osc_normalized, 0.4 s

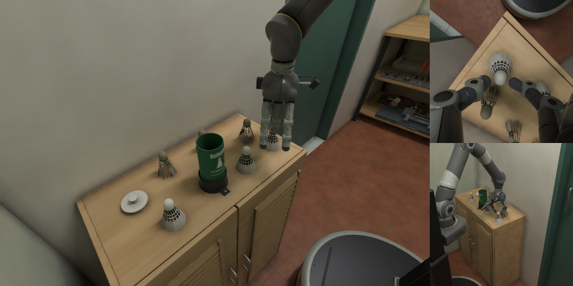R 537 -53 98, 0 0 -100, -34 94 0, 28, tips 0 -29 176, 30 124 158, 0 23 178, -30 124 158. Camera 375 523 515, 43 -63 -65, -85 -53 -6

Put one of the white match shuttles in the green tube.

[0.003, 0.000, -0.080, 0.000, 0.000, 0.000, 0.91, 0.000, 0.015, -0.007, 0.000, 0.000, 0.000, 0.000, -0.021, -0.006, 0.000, 0.000, 0.000]
